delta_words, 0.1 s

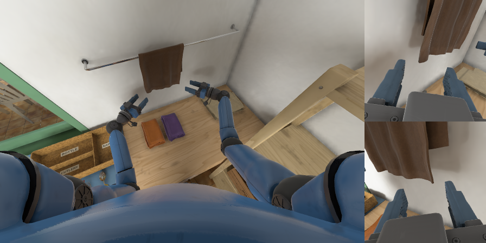R 46 558 619, -88 4 46, 47 4 88, 60. L -244 556 507, 44 3 90, 90 -4 -43, 60. Base. Head 0 58. Camera 1648, 0 85 53, 100 0 0

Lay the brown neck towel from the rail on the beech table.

R left 7 down 3 away 4 tipleft 1 L right 3 away 4
